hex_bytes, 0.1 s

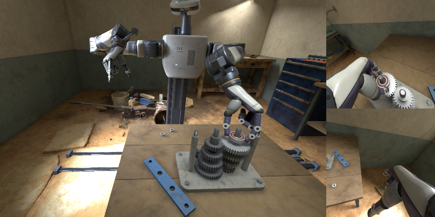R -187 162 655, 29 94 -19, -52 0 -85, 72, tips 15 -12 123, 15 106 124, 7 44 75, -10 40 66, -22 39 60. L 220 235 337, -18 94 -29, -85 0 53, 23, tips 16 -19 124, 15 -70 125, 7 -45 63, -10 -43 56, -22 -42 51. Base. Camera 386, 1 43 90, 100 -3 0

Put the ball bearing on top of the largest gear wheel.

8008008008008008003FF8008008008008008008008008008008008008008008007FC800804800800800E977FA81A8007F97EC80780080781480180880F800800800800800800
